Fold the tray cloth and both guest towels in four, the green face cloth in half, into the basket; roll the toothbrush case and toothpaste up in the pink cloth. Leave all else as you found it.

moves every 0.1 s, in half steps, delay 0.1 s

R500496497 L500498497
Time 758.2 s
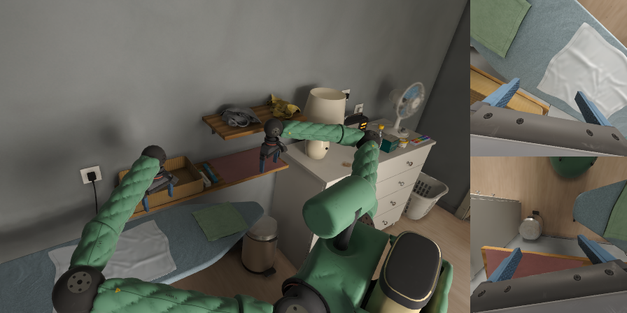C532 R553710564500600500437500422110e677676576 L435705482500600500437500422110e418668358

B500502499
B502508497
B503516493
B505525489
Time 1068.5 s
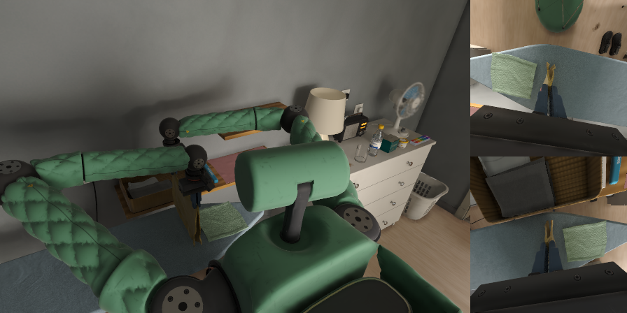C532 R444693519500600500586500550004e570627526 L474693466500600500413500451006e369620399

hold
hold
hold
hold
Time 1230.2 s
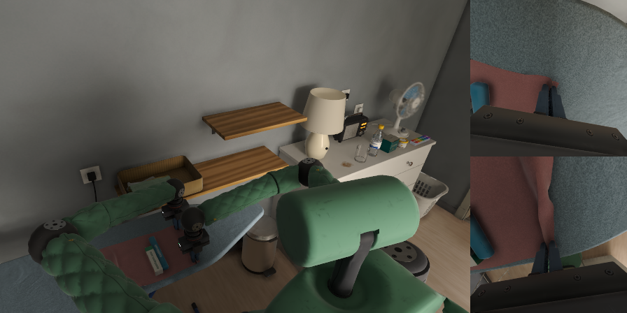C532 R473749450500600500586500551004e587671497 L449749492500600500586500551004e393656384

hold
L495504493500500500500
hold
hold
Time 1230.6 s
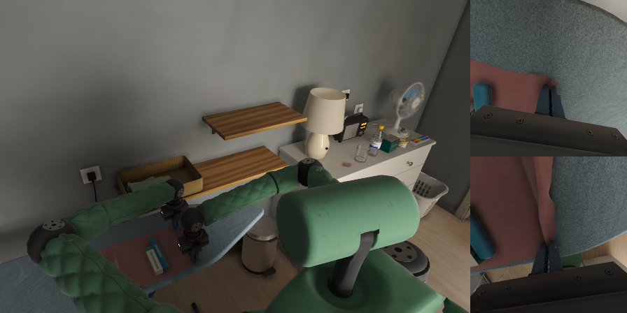C532 R472749449500600500586500551004e586671497 L448749492500600500586500551002e392656383

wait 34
R499502494
R499500494 L498502496
R498494496 L498496496
R498488496500500503495 L497490495
R499482494 L497482495
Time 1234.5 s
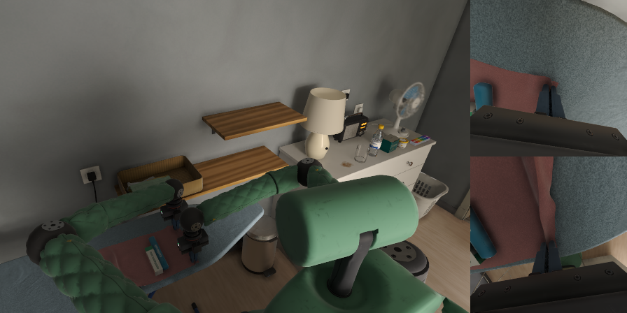C532 R471748449500600500586500551003e586670497 L447748492500600500586500551002e392656383

R501478496500500500500 L499476494
R497472495 L497472495
R492470494 L493470492
R489468491 L489466491
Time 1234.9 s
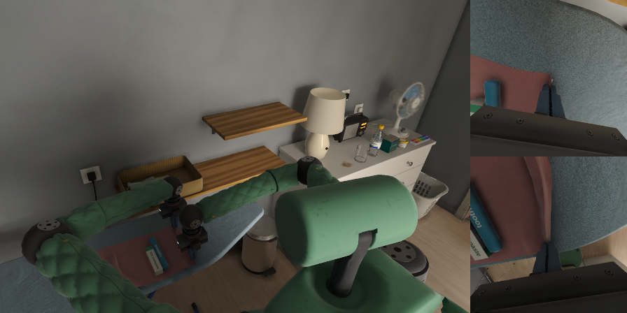C532 R471743448500600500586500551002e585668497 L446743491500600500586500551002e390654381

R487466490 L487464490
R486466489 L485466490e498488499
R485468490 L486468489
R482468488501500498500 L483468486501500498500
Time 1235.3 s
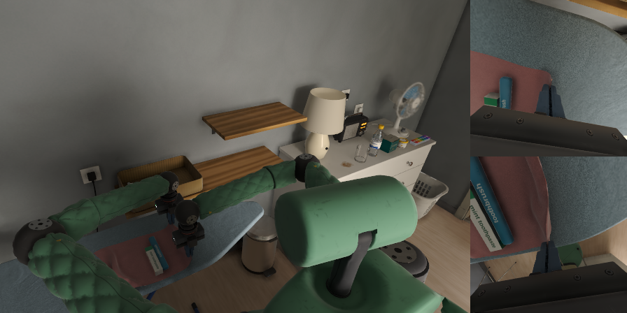C532 R468737447500600500586500551002e583666497 L443737489500600500586500551002e389650379

R478468485502500497500 L478468485501500496500
R477472481504500495500 L475472483502500494500
R475474483504500495500 L475474483504500495500
R474476482504500495500 L474474482504500495500
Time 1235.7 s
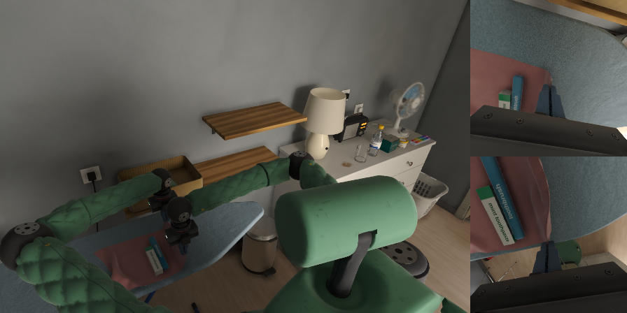C532 R462730443503600502586496551002e573661495 L437731485503600502586496551002e384648371

R474478482502500494500e453488488 L474478482502500494500
R472480480502500494500e452488487 L472482480502500494500
R471486482505500494500e448492484 L472486480505500494500
R472490480505500494500e445494482 L471488482505500494500
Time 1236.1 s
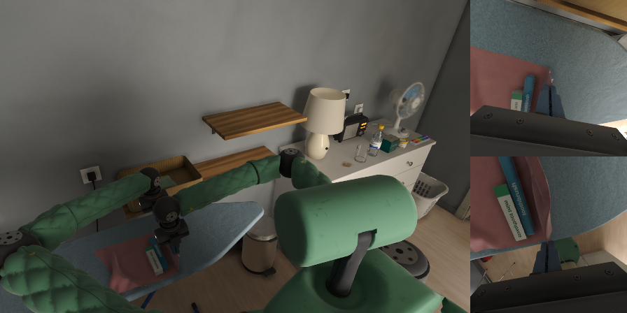C532 R456727440507600504586492551002e566658493 L431727482507600504586492550002e381647365

R471488479505500494500e448498482 L469488481503500492500
R471492482505500494500e449500480 L472492480503500492500
R469496481505500491500 L471496479505498494500
R471502479505500491500 L471502479506500492500
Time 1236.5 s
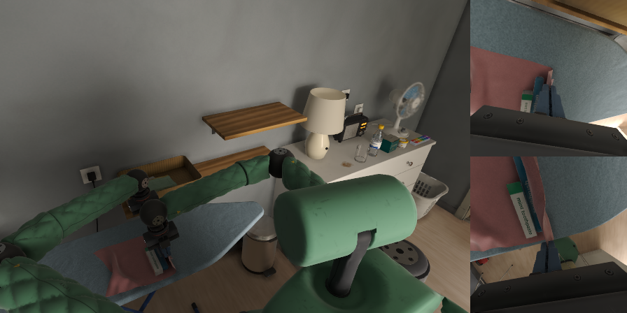C532 R449726436512599507585486550002e555656490 L424726478513599507585486550002e377648357

R471504479506500492500 L471506479505500491500
R472504480506500492500 L471504482505500491500
R472506480506500492500 L474506482505500491500
R475512483506500492500 L477512484506500492500
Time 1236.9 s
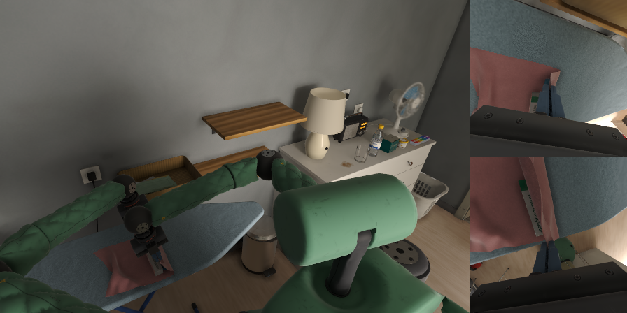C532 R442727432519598511584478550002e543655484 L417728474519598511584478550002e373651348

R478516485505500491500 L478516485506500492500
R482520488503500492500 L481518485505500491500e495522483
R482520488505500494500 L483520486505500491500
R484522488506500492500 L485520490506500492500
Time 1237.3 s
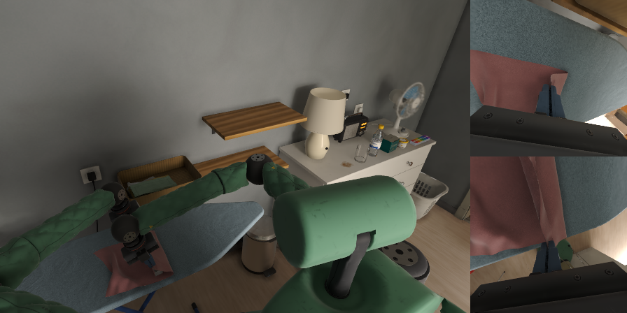C532 R437732429525596514582471549002e534657479 L412732471525596515582471549002e371655341

R484520488506500492500 L486522489506500492500
R489524491506500492500 L486524489506500492500
R491524493505500494500 L491524493503500492500
R494526495503500492500 L494524495503500492500
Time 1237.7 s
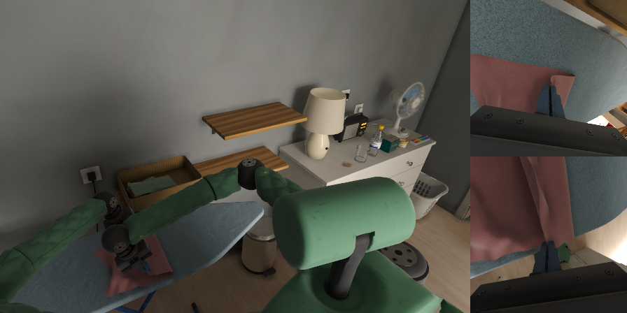C532 R433737426531593519580464547002e527659474 L408738469531593519580464547002e370660336

R497524495502500494500 L497524495504500495500
R500520497502500497500 L500520497504500495500
R502518497502500497500 L502516497
R504514498502500497500 L504514498501500498500e506516512
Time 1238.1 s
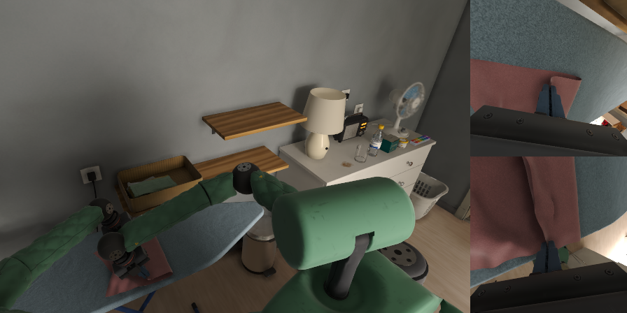C532 R432743426535591520579459546002e522662470 L407744468536591520579459546002e370665334

R503512500 L503512500501498498500e504510514
R503506500 L504508501
hold
R503496500
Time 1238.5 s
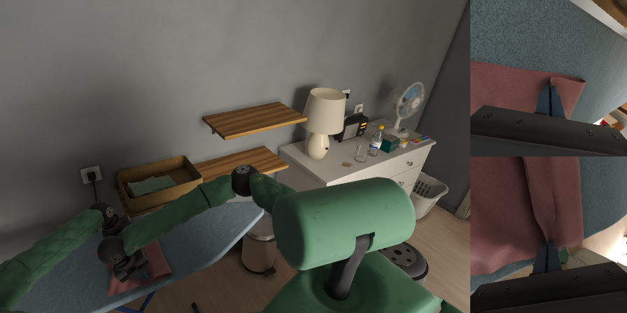C532 R432746426536591521578458546002e522663470 L407746468536591521578458546002e370665334

hold
hold
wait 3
R504496501
hold
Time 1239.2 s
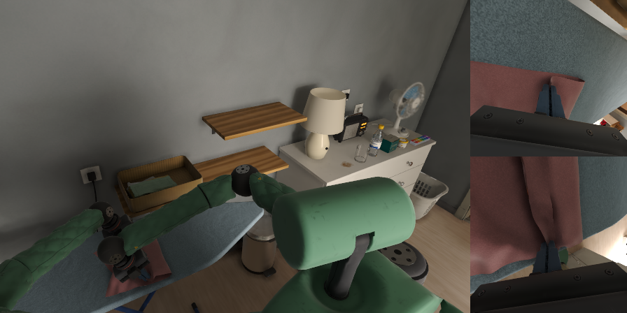C532 R432746426536591521578459546002e522663470 L407746468536591521578458546002e370665334

hold
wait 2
R501496498501500498510 L501496498500500500510
R498494496 L498494496
R495492493500500500516 L495492493500500500512
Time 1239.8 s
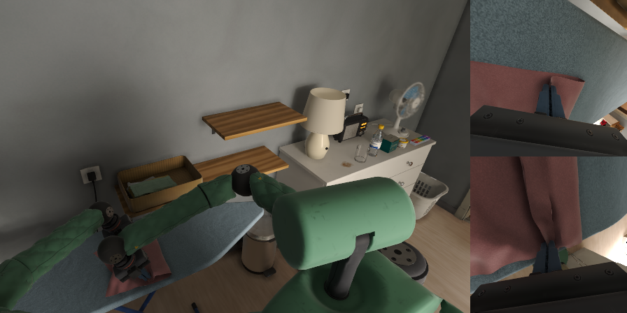C532 R432745426536591521578458546002e522663470 L407746468536591521578458546006e370665334

R491490493 L493490492
R489488491 L491486493
R486484489 L486482492
R483480486500500500503 L482478488500500500504
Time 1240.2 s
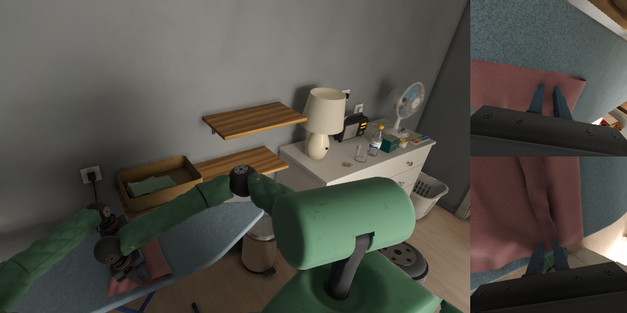C532 R430744425536591521578458546018e520663468 L405745467536591521578458547018e369664332

R480476487 L481474485
R480470487500500500504e476488479 L480470484500500500503
R483462486e470462476 L482462488
R486458489502500501504e470450476 L486456489500500500505
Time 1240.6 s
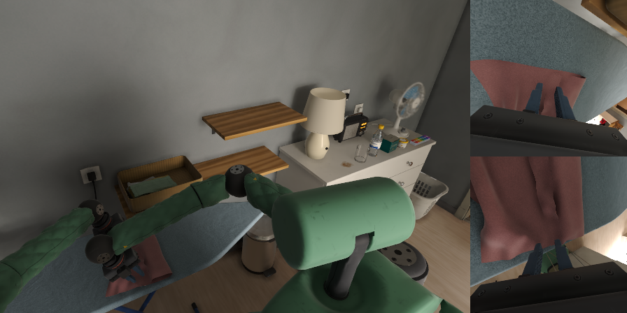C532 R425739422537591521578458546025e516660465 L400740464536591521578458546025e368663328

R493454492500500503500e483462486 L490456490500500503500
R501452498498500503500e497476498 L492452494502500504505e499482502
R525464510495500506500 L497462495501500511500e501484506
R548474523494500511500 L498472496502498517506e501486506
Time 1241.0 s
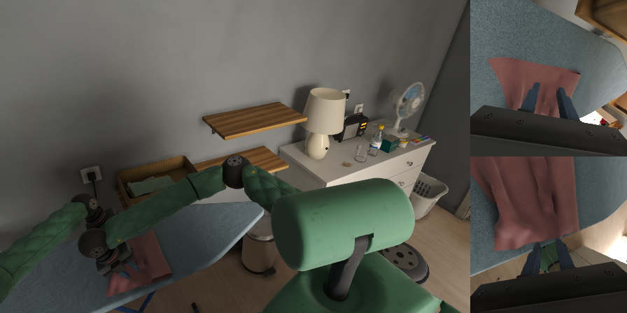C532 R423729420535591521579459546029e516648466 L397730462534591522579459546035e367657325

R568484534493500512500 L501480496503498522500
R575490537492500514500 L502484494504496527506
R575488537492500514500 L499482494505496529500
R577490535492500514500 L499484494503496528505
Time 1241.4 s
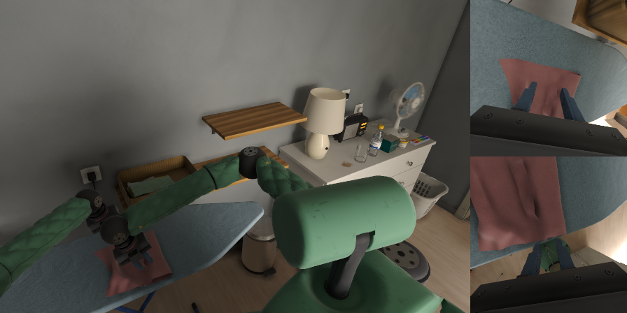C532 R435727427527595516582468548029e530647476 L396727461520595525583470547047e367654324

R573490533492500514500 L501486493504496527500
R577490535490502515500 L501484493504496527506
R577490535490500515500 L501484493503498528500
R577492538492500514500 L502484494506498528506
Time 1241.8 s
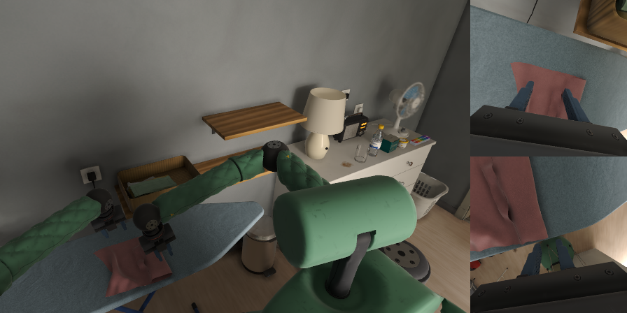C532 R451725435516598510585481550029e552647488 L396724460499596528586486549058e367650323

R574492536493500509500 L511488493511496524500e501492506
R572494535494500508500 L520496488514496521505
R571496533495500506500 L530498488519498518500
R571498533498500503500 L536502487523500516506
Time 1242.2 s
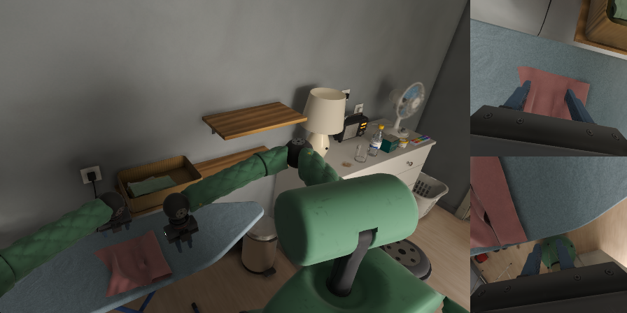C532 R467724443507600504586492551029e575648496 L398722458481592535586499550069e367647322

R571496536498500503500 L540504486526502516500
R572496535498500503500 L541504487528500517506
R572498535498502503500 L541500487526500516500
R574498536498500503500 L541502487526500516505
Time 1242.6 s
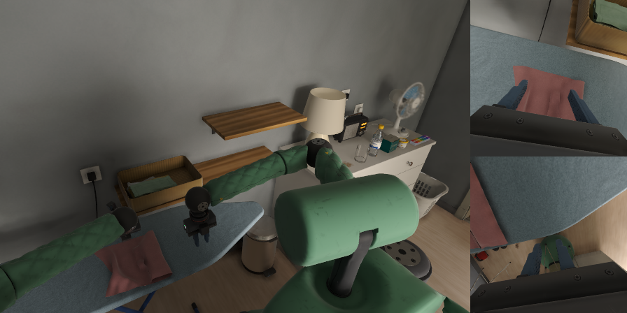C532 R482724450504600502586495551029e594649499 L405723456470581551586500550081e366652317

R574498536498500503500 L541502487527500514500
R569498535499500504500e579502497 L540502486527500514505
R566498532 L539502483528500517500e504534508
R559498529499500502500 L538502484526500516500
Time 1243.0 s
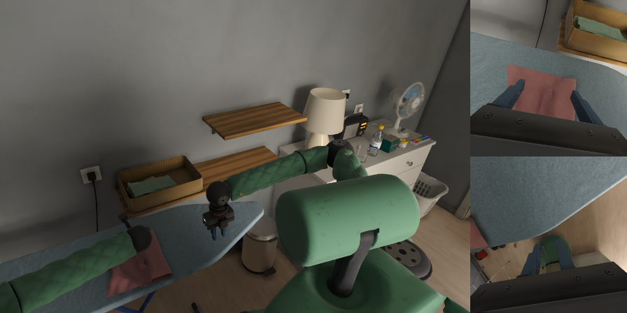C532 R499724459501600501586499551029e619649499 L415724452461563567586499550091e366660315

R552498528 L538504484526500516500
R545502523 L539512483526500516500
R539502521 L539512483528500517500
R538502520 L539510483528500517503
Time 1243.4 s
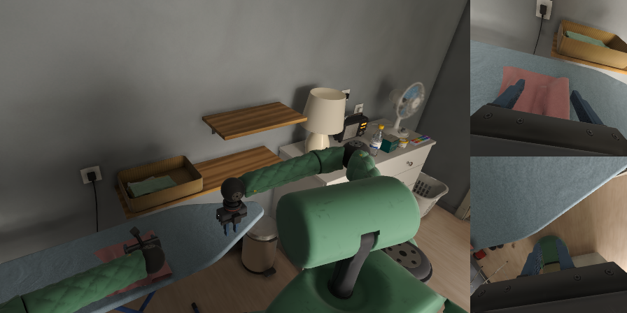C532 R510724465500600500586500551029e631650497 L423726449455544578586500550091e367669316

R539502521 L541510481528500517500
R539500521 L539510480526500516500
R539502521 L539510480526500516500
R539502521e536500490 L539510480528500517500e514548527
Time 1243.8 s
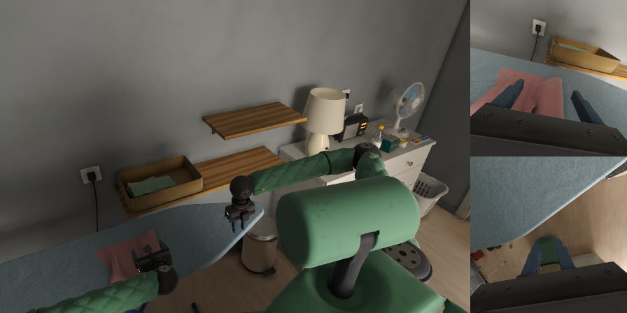C532 R518725470500600500586500551029e641651495 L431729445451523584586500550094e369680318

R536502519e533498491 L537508483526500516500e513542528
R530500516 L532508485523500513500e513538526
R523500510 L523504487517500508500
R512498504 L512502492
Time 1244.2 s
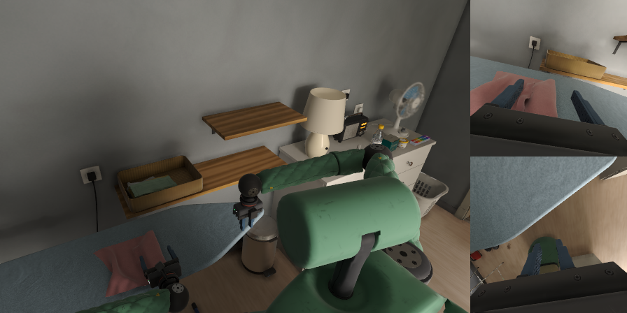C532 R524726474500600500586500550029e647650493 L437731442450504586587500550094e371686322

L504498495503500502500
hold
L501498498500500500500
R501498498
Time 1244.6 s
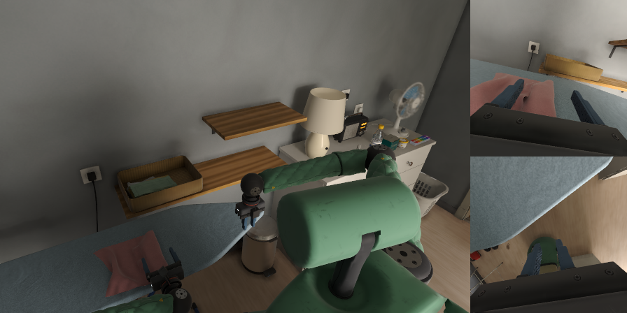C532 R526726474500600500586500550029e649650492 L439731441450499587587500550094e372688322

hold
hold
R500498497 L500498497
hold
L500498497
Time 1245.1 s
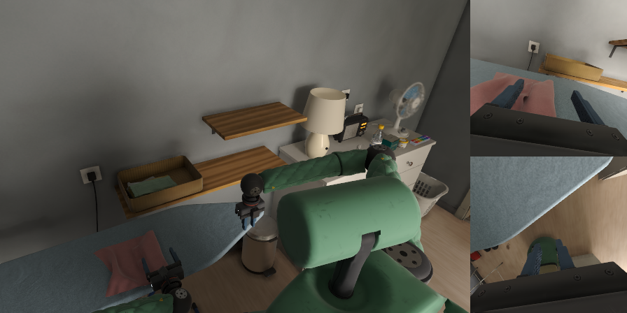C532 R526726474500600500586500550029e648650492 L439731441450500587587500550094e372688322

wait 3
L501498498
L501502498500500500494
L501510498
L501518498500500500486
L501522498
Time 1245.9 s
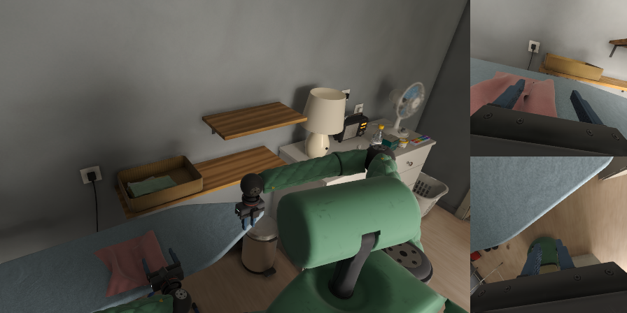C532 R525726474500600500586500550029e648650493 L439733441450500587587500550088e372689322

L501522498499500502496
L501522498
L498520499
L498518499
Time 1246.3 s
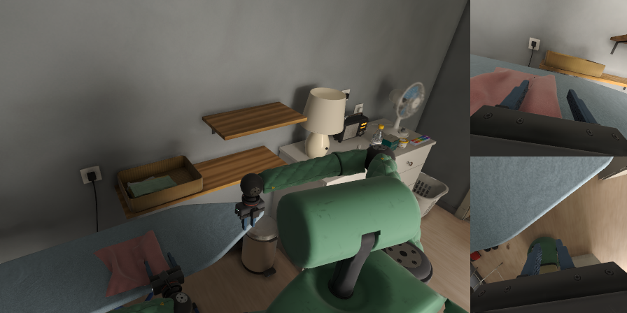C532 R525726474500600500586500550029e648650493 L439738441450500587587500550076e373691323

L501514498e506506515
L502512497
L501512498
L501514498
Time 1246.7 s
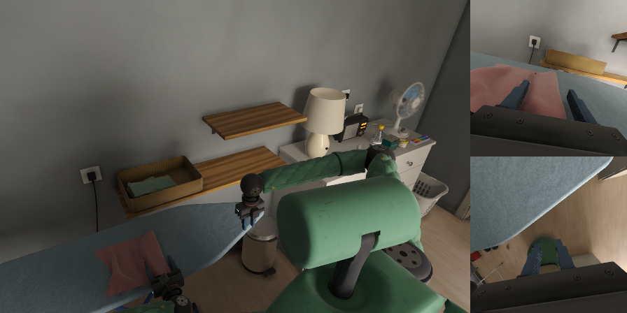C532 R525726474500600500586500550029e648650493 L439742441450500587587500550076e374693324

L503512500
L501506498
hold
hold
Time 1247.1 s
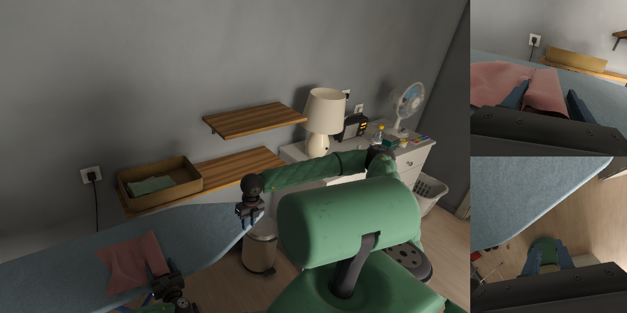C532 R525726474500600500586500550029e648650493 L439745441450500587587500550076e374694324

hold
L501498498500498500496
hold
hold
hold
